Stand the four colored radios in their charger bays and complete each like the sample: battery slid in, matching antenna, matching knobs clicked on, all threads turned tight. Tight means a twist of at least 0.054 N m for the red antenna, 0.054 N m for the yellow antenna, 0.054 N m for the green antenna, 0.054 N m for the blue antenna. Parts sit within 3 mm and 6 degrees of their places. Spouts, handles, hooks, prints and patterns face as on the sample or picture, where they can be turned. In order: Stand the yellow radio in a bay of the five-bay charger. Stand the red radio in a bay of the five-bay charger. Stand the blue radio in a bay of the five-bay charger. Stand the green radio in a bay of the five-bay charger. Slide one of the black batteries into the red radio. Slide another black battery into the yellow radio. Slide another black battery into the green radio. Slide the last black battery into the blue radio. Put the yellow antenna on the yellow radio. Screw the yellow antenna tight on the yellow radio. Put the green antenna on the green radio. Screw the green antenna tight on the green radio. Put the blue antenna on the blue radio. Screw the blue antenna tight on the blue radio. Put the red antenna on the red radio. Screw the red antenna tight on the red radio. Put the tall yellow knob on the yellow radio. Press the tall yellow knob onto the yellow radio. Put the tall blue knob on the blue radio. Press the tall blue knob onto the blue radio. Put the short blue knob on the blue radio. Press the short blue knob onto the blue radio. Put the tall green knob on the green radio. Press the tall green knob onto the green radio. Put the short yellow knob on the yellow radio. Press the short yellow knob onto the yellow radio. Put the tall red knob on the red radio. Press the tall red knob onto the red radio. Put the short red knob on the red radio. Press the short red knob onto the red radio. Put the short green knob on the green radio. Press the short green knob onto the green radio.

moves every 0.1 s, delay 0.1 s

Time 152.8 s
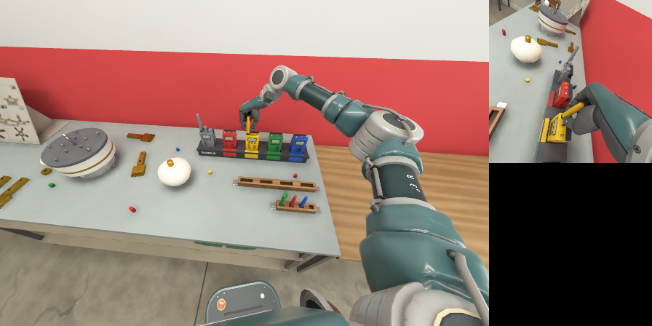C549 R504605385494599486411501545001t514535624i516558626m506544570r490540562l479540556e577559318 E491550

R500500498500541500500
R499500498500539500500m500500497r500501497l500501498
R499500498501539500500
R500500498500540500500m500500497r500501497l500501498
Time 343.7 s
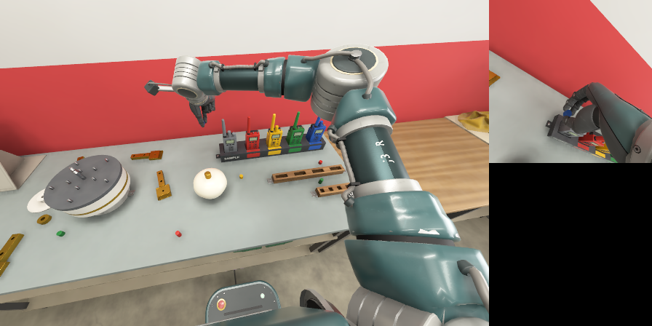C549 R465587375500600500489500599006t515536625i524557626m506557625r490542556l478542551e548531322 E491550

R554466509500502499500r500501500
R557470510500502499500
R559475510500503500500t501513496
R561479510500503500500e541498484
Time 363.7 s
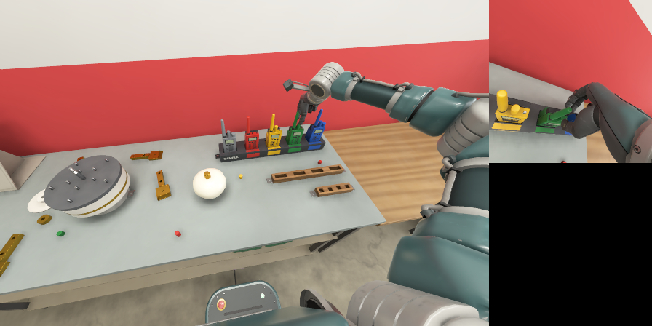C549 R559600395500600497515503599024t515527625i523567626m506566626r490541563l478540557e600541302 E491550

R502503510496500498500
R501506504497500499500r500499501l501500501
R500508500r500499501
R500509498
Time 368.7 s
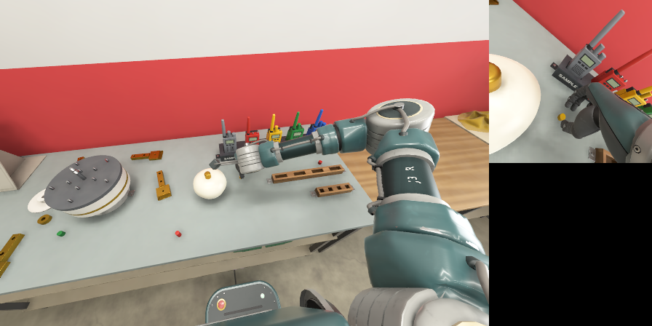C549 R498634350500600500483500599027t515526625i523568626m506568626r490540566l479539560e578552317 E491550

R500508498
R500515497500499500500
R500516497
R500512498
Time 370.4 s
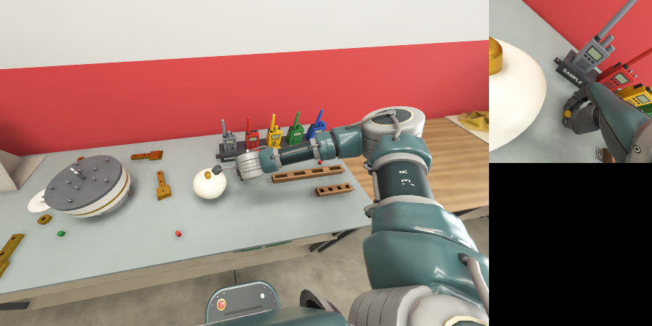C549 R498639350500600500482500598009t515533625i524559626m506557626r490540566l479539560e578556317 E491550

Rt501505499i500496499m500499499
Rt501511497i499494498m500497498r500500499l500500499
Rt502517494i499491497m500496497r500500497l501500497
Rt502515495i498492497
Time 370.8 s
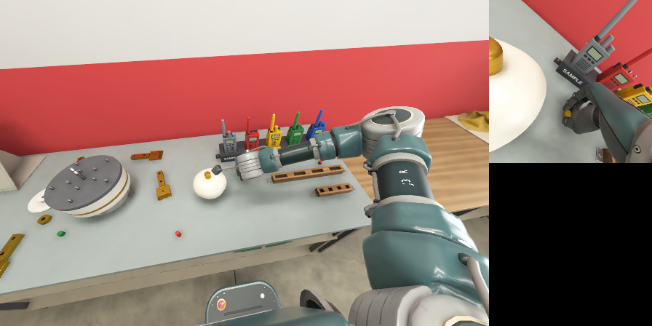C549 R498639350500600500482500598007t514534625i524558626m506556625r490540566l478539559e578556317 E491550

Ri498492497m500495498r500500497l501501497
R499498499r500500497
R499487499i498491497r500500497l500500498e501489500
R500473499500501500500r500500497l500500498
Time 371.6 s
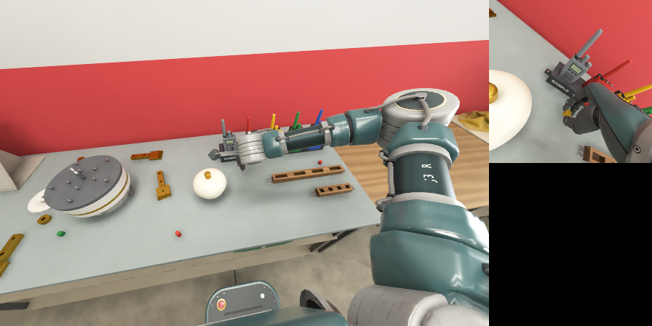C549 R499620351500600500485500599006t514536624i525557626m506556625r490541558l479541553e581546316 E491550

R516437515500503500500t503515495r500501498l500501498e518471484
R522441520500503500500i497490496m500494497e517476483
R528448526500503499500t503516495i498489496r499501499e518483483
R533454531r499501499e518488483
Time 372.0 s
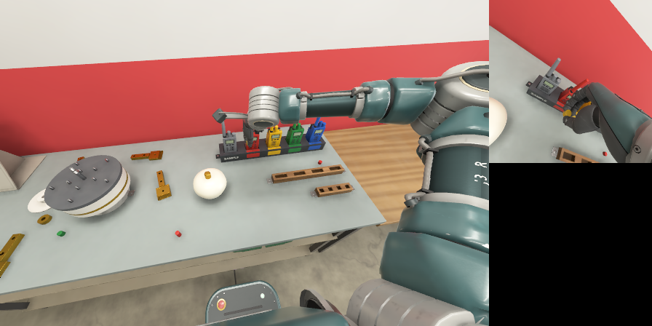C549 R507595359499600500489499599005t514536625i524558626m506555625r490542556l478542551e588533310 E491550

R538461535500502500500t503516494e516493485
R541468538500503500500e514497488
R544479541500503500500t503517494i497489496m500493497e510502493
R544491542500503500500e506506497
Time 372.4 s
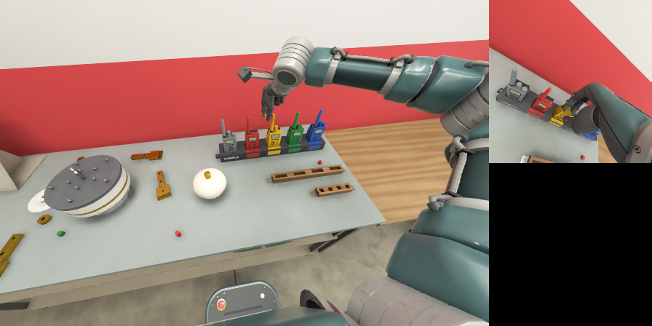C549 R523579375500600500492500600005t514536624i525557626m506555625r490543556l478542551e594530303 E491550

R540515538500503500500e504513501
R533535531501503499500e503518503
R521548519501502499500e501520505
R509550509501502500500
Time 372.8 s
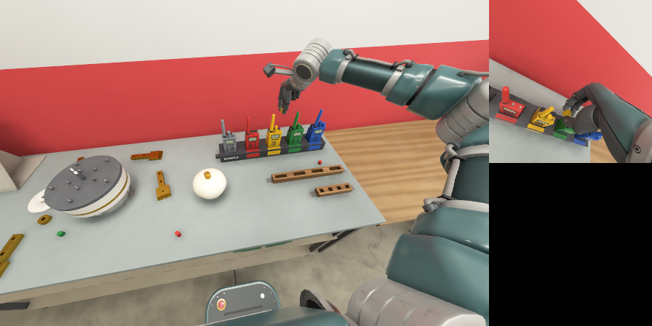C549 R539588390500600500496500600005t514536624i525557626m506555625r490543556l478542551e596534303 E491550

R502540502
R500528499
R499514498
hold
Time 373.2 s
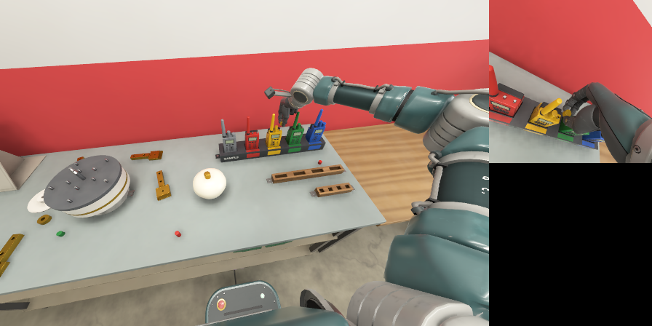C549 R540603392499600500498500600005t514536624i525557626m506555625r490543556l478542551e596541304 E491550

hold
Rt504517494i497488495
hold
hold
R497500497500501499500
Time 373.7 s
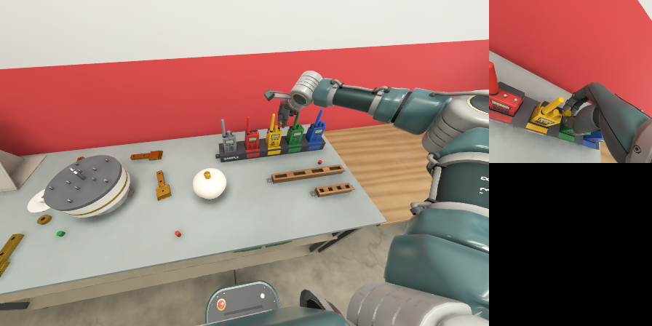C549 R540603392499600500498500600005t515536624i525557626m506555625r490543556l478542551e596541305 E491550

R496501495
R495503495
R497504496
R497505497
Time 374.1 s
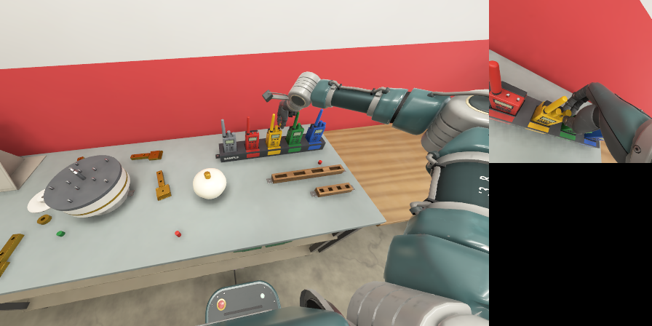C549 R540604391500600500499500600005t515536624i525557626m506555625r490543556l478542551e596541305 E491550

R498505498
R499505498
R500505498
R500503499
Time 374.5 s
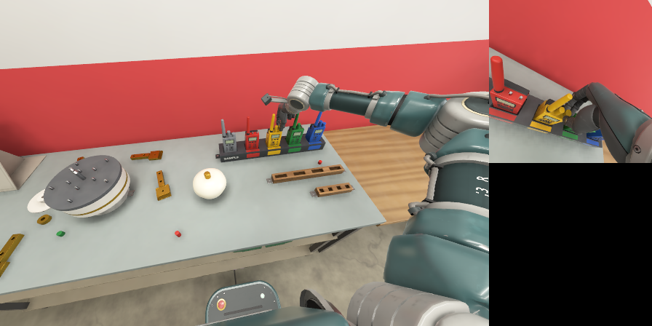C549 R539607390500600500498500600005t515536624i525557626m506555625r490543556l478542551e596542305 E491550

hold
R499499499
hold
hold
R499501499
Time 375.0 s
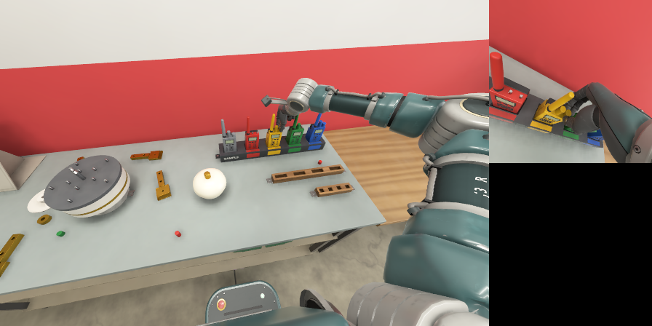C549 R539608390500600500498500600005t515536624i525557626m506555625r490543556l478542551e596543305 E491550

R499503499
hold
hold
Rt503513496i497491497m500496498
Rt501504499i499497499m500499499
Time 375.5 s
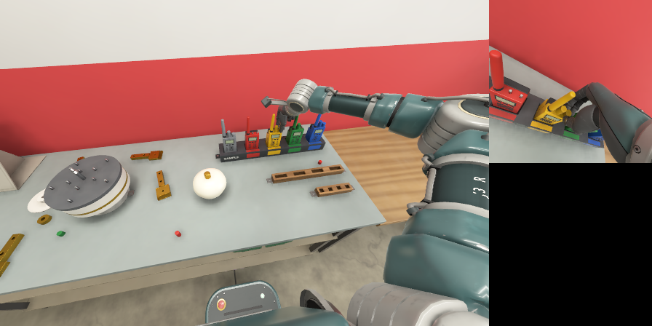C549 R539608390500600500498500600005t515536624i525557626m506555625r490543556l478542551e596543305 E491550

Rt500499500i500501500m500501500
Rt500499500m500501500
R499496498t500499500i500502500m500502500
R499492498t500498500i500502500m500502500
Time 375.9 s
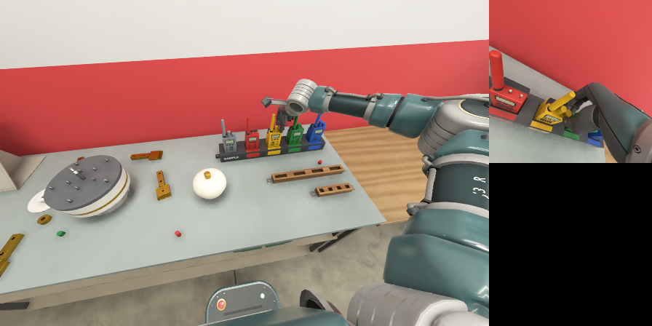C549 R539608390500600500498500600008t515534625i525559626m506556625r490543556l478542551e596543305 E491550

R499489499t500495499i500506499m500507500r500499501l500499501e499494500
R499489499t500493499i499508499m500509500r500497503
R499490500499500500500t500495500i499506500r500498506l501498505
R499491502t500498500i499502500r500499504l501499503
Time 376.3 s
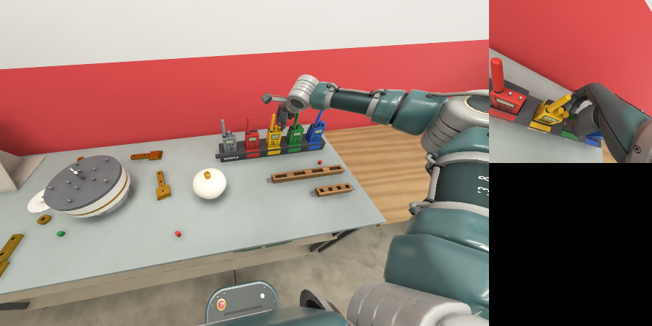C549 R539605390500600500498500600019t515529624i524564625m506563625r490541557l478541552e596541305 E491550

R499493508497500499500r500500503l501499506
R499497512495500498500r500501504
R499501513494500497500r500500504l500499504
R500503510495500498500r500500502
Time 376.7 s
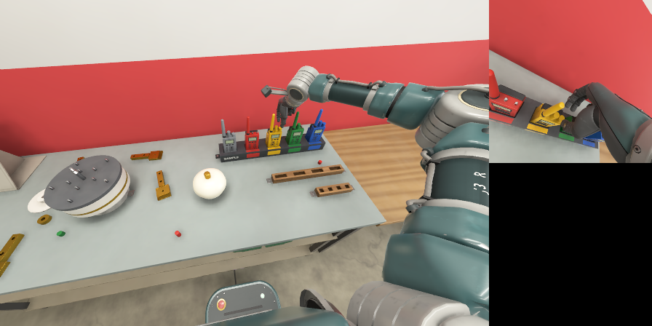C549 R539603393502600495499505600024t515527624i523566625m506566625r490540563l479539558e593540308 E491550

R500505505r500500502
R500508500
R500510498
R500510498
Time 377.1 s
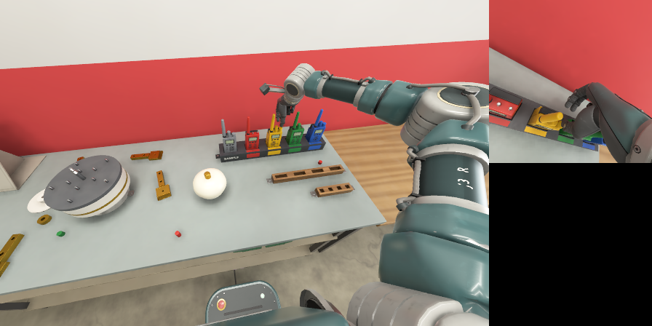C549 R539605396503600491499509600024t515527624i523566625m506566625r490540566l478539560e589541310 E491550

R501513498
R502515499
R502518499
R502521498t500500501
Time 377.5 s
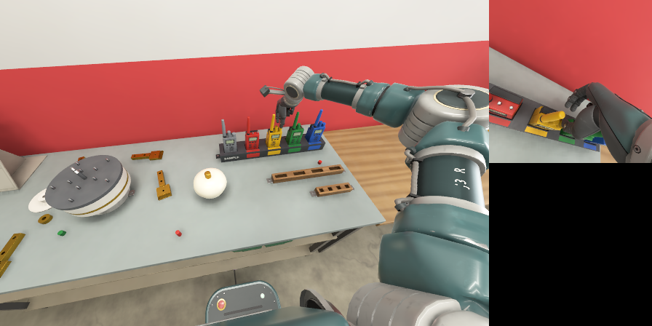C549 R539606397503600491498509600024t515527624i523566625m506566625r490540566l478539560e589542312 E491550

R502523498t501501501
R503526498e501506500
hold
Rt502501502
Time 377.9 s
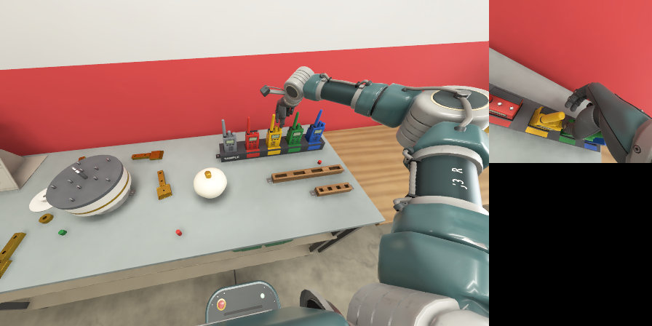C549 R539606398502600491498509600024t514527624i523566625m506566625r490540566l478539560e589543313 E491550

hold
hold
R502514498t502499501i500501500m500501500
R501500498
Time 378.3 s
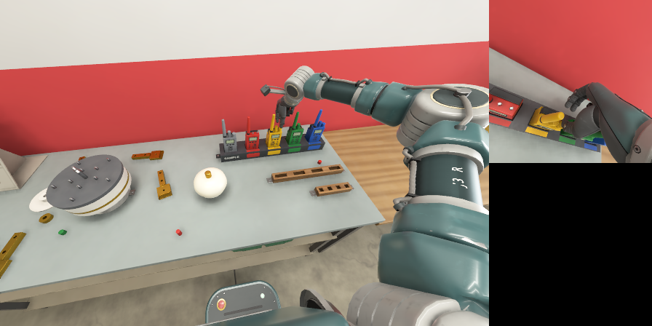C549 R539606398502600491498509600024t514527625i523566625m506566625r490540566l478539560e588542313 E491550

R500482498502500498500t502498501m500501500
R497461496503499499500e504483494
R491443490503497500500t499499499e503476493
R486439483502497500500e503476492
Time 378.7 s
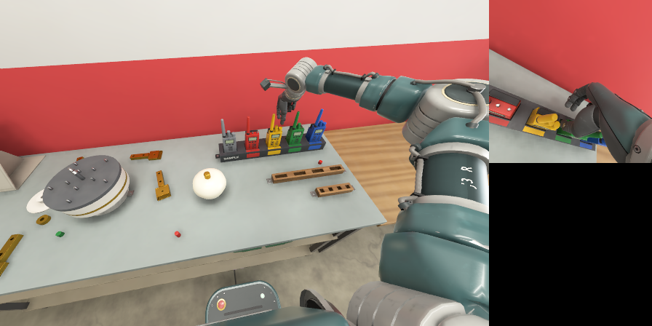C549 R539598396503599491498510600026t517526625i524567625m506568625r490540566l478539560e589538309 E491550

R477447474501496500500e503480492
R468459466501496500500t499500500e502483493
R461476458501496501500e501486494
R457491453500496501500e499490497
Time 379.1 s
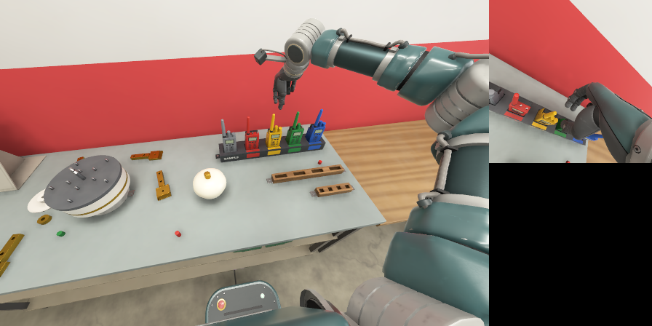C549 R533579389504600493493507600027t515525624i524567625m506568625r490540566l478539560e591529306 E491550

R456506451500497500500e496494501
R456514453501497500500e493497504
R456522454500496501500e490499507
R458525454500496501500
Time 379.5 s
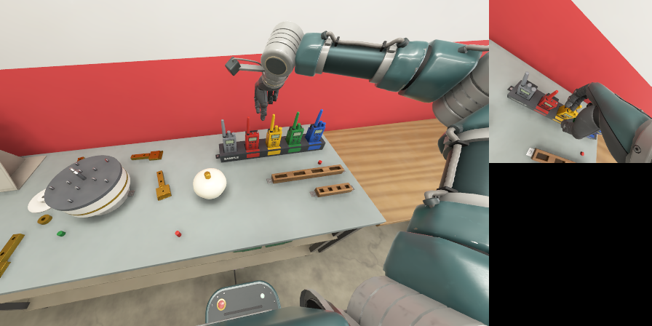C549 R515576369503600495489506599027t515526625i524567625m506568625r490540566l478539560e589526306 E491550

R459526454500496501500
R459527455501496500500
R459528455501497500500e470502517
R458528455501497501500e464502518
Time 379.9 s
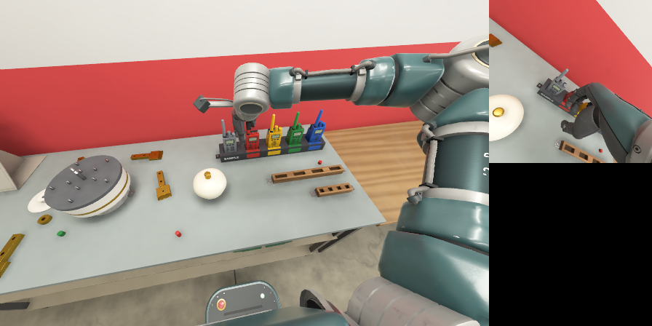C549 R496588348503600496482504598027t515526625i524567625m506568625r490540566l478539560e581526311 E491550

R459528455500496501500e460505518
R459527456500496501500e456509518
R459528456501496501500e448511516
R459528455501496501500
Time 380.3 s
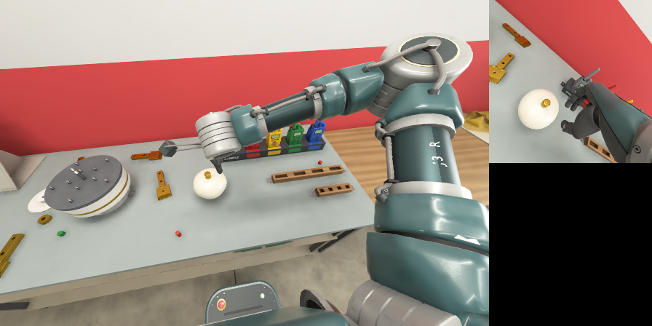C549 R479600329502600497477503597027t515526625i524567625m506568625r490540566l478539560e564528319 E491550

R459528455501497500500
R460527455501497500500
R459527455501496501500e438520501
R461528456500496501500e439525495
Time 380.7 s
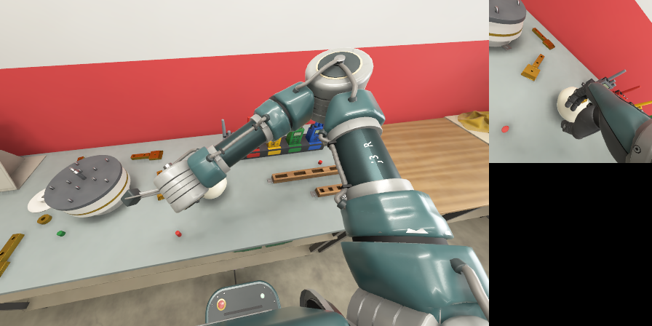C549 R463612310502600499472502596027t515526625i524567625m506568625r490540566l478539560e538535323 E491550

R465529460500497501500e452542496
R471528467501497501500e465556496
R483526480e483553496
R494522492500499500500e498540498
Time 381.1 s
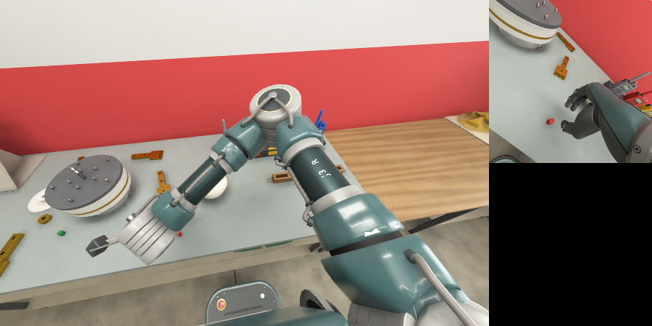C549 R448624294500600500467500594027t515526625i524567625m506568625r490540566l478539560e517551322 E491550

R500513498e504521500
Re503508500
hold
hold
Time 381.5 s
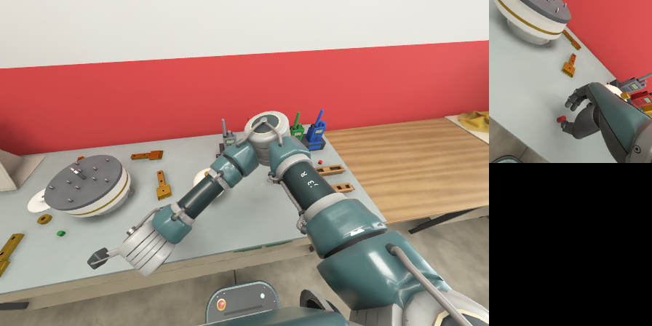C549 R447630292500600499466501594027t515526625i524567625m506568625r490540566l478539560e516562321 E491550

hold
hold
R502509499e505514500
R504517498e508525499
R504520498e509531497
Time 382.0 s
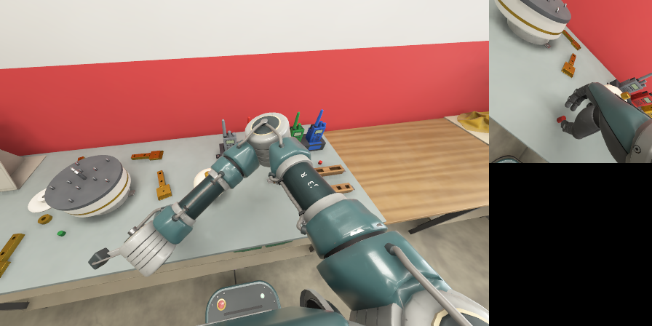C549 R447630292500600500466500594027t515526625i524567625m506568625r490540566l478539560e517564321 E491550

R502516498e508528496
R501510498e505518497
R500503499501499500500e502506499
hold
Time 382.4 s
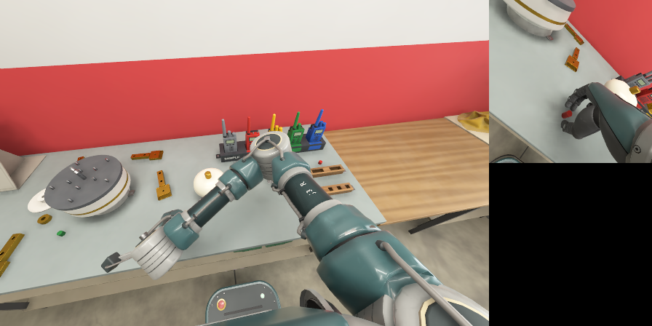C549 R448637291500600499466501594027t515526625i524567625m506568625r490540566l478539560e520575320 E491550

hold
hold
Rt500506500i500496500m500495500e502504499
hold
Rt500506500i500496500m500495500e503506499
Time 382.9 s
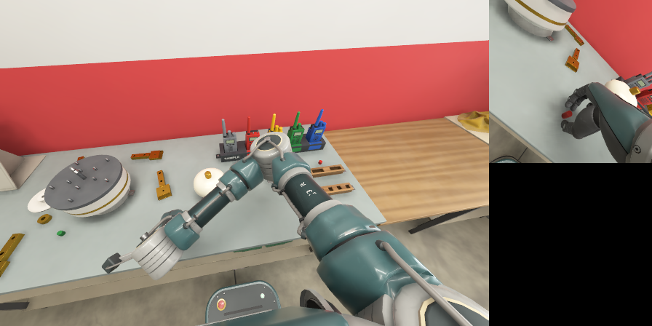C549 R448637291500600500466500594024t515527625i524567625m506567625r490540566l478539560e520575319 E491550

Rt500505500i500495500m500495500
Rt500505500m500495500
Rt500505500i500495500m500495500
Rt500505500i500495500m500495500e502504499
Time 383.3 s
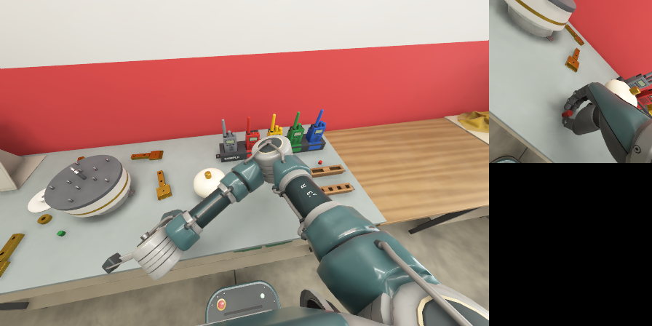C549 R448638291500600500466500594010t515534625i524560625m506559625r490540566l478539560e521577319 E491550

Rt500501500i500495500m500497500
Rt500505498i500499499m500498499e503507499
Rt501512496i499497498m499496498r500500498l501501498
Rt502518493i498495497m499494496r500500497
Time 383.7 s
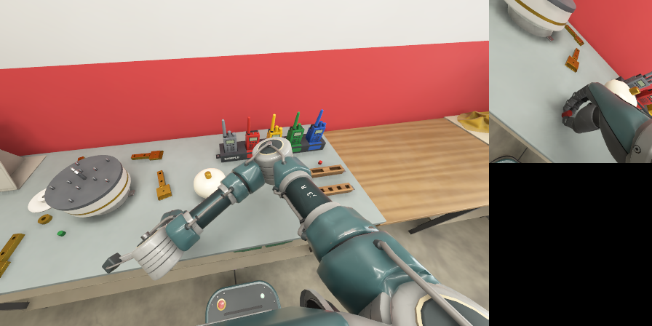C549 R448637291500600500466500594007t515535625i524557626m507557626r490540566l478539560e522579319 E491550

Ri498493497r500500497l501501497
R500498499t501515495i498491497m500493497r500500497
R500488499500501500500r500500497l500500498e502501500
R502477502r500500497l500500498e505497502
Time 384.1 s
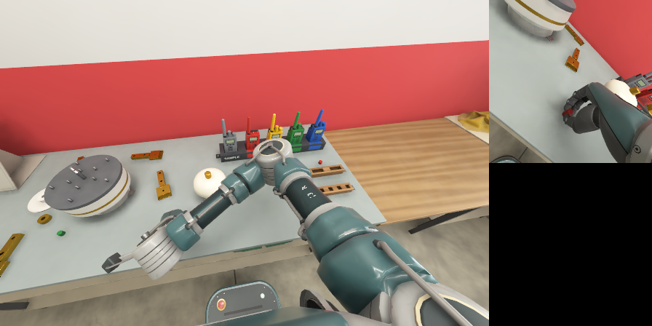C549 R448637291500600500466500594004t515539624i523559625m506556625r490540563l479540557e522579319 E491550

R510469514500503500500r500500497l500500498e516487508
R519465528500505500500
R527463538500506500500r500501497l500501498
R530463542500506500500
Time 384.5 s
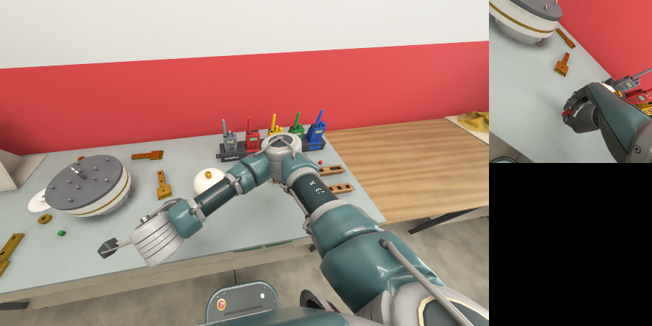C549 R452625298500600500470500595004t515538624i523559625m506556625r490540559l479540554e528575322 E491550

R531464543500506500500
R530464544500506500500r500501499l500501498e545473504
R530464543500506500500e544472501
R530463543500506499500
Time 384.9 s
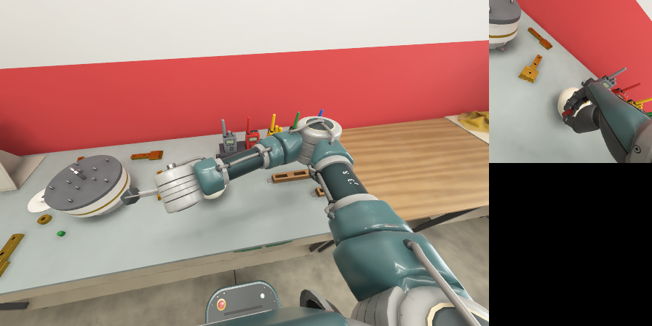C549 R465610316500600500478500598004t515538624i523559625m506556625r490541557l478541552e547565325 E491550

R530463543500506499500r500501499
R530463544500506500500
R530464544501506500500
R530464543501506500500
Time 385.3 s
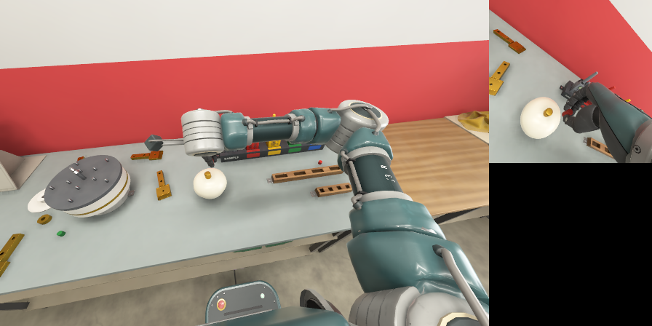C549 R476597333500600499486501599004t515538624i523559625m506556625r490542556l478542551e563555323 E491550

R530465543500506500500
R531467545500506500500e520485492
R532471547501506500500e518485492
R534476548501506500500
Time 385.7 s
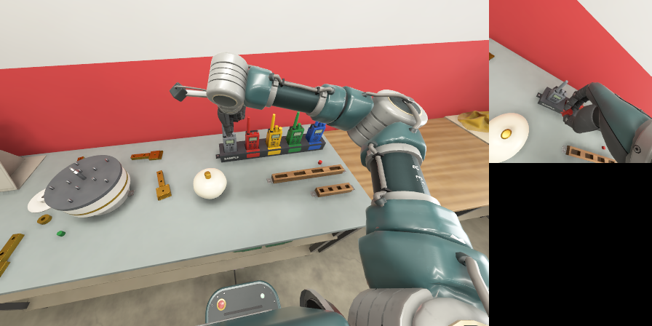C549 R490580355500600499496501600004t515538624i523559625m506556625r490543556l478542551e573548320 E491550

R535488549500506500500
R534502548500506499500
R528524541501507499500
R521543531501507500500
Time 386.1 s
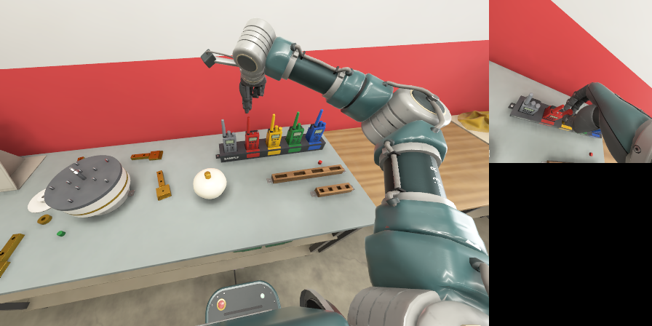C549 R505575376500600499504501600004t515538624i523559625m506556625r490543556l478542551e578547317 E491550

R512553518501506500500
R505551508501504500500
R501539501501503500500
R500526499
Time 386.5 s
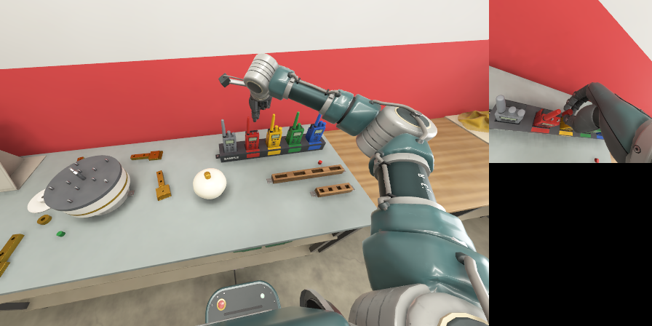C549 R511594386500600499513501599004t515538624i523559625m506556625r490543556l478542551e579556317 E491550

R499513498
Rt500514495
hold
hold
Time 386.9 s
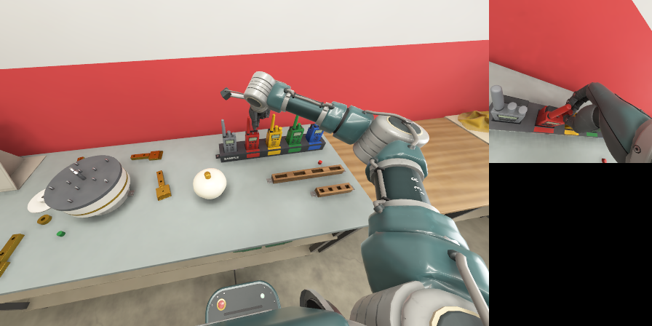C549 R511602386500600500514500599004t515538624i523559625m506556625r490543556l478542551e579560316 E491550

hold
R497500498
R495502496
R494504495
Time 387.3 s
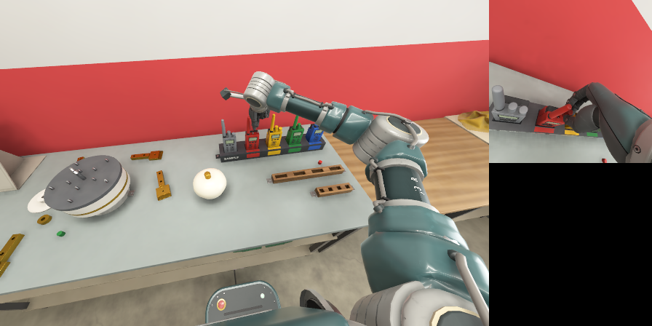C549 R511602385500600500514500599004t515538624i523559625m506556625r490543556l478542551e579560317 E491550

R495504496
R497504497
R499505498500500499500
R499506499
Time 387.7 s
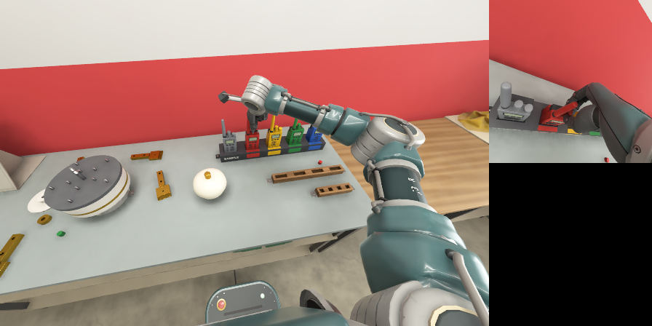C549 R510604384500600500514500599004t515538624i523559625m506556625r490543556l478542551e579561317 E491550

R499505499
R499503499
hold
hold
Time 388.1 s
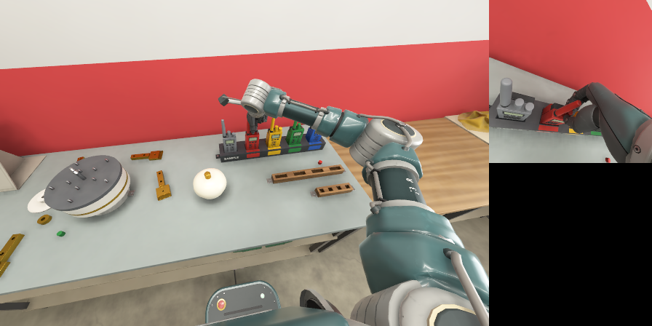C549 R510606384500600500514500599004t515538624i523558625m506556625r490543556l478542551e578562317 E491550

hold
hold
R499501499
R499503499
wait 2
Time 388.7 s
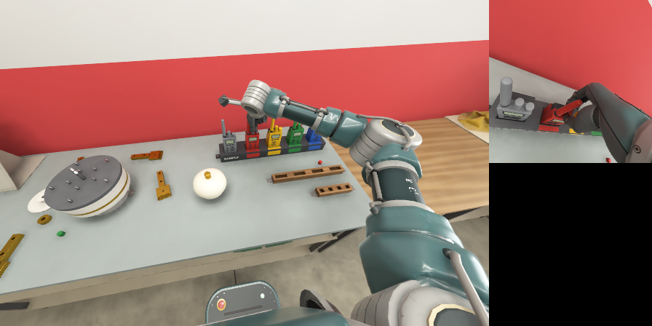C549 R509607385500600500514500599004t515538624i523558625m506556625r490543556l478542551e578562317 E491550

Rt500510497i499493498m500495498
Rt500503499i500498499m500498499
Rt500499500i500501500m500501500
Ri500502500m500502500
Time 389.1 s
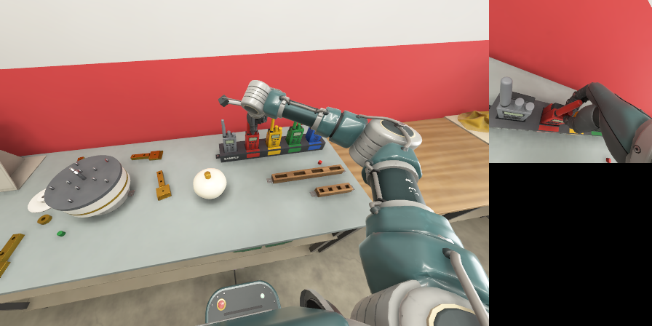C549 R509607385500600500514500599005t515536625i524558625m506556625r490543556l478542551e578562317 E491550

R499497498t500499500i500503500m500502500
R499493498t500498500i500503500m500503500
R499488499t500494500i500506500m500506500r500499501l500499501
R499486499t500492500i500506500m500508500r500497503
